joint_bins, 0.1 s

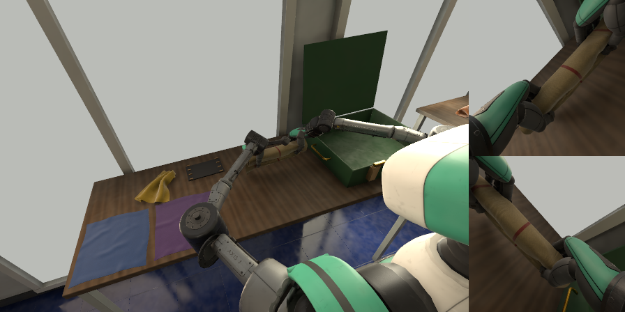R joints 95 32 -88 77 -113 57 -145, 667 -93 84, 2 1 -100, 96 29 2, 10, tips 17 38 122, 21 66 124, 4 60 124, -13 59 121, -27 62 109. L joints 88 32 -78 82 57 -65 39, 655 90 84, 2 -1 -100, -97 22 -2, 8, tips 18 -36 122, 21 -63 125, 4 -54 124, -13 -56 122, -27 -57 109. Torso joints 224. Base. Camera 7 337 700, 75 -18 -63, -29 -95 -8

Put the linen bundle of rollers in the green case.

131 128 130 128 130 131 127 0 128 128 128 128 128 128 128 128 128 128 128 128 128 128 128 130 127 130 127 130 125 126 0 128 128 128 128 128 128 128 128 128 128 128 128 128 128 128 128 128 128 128
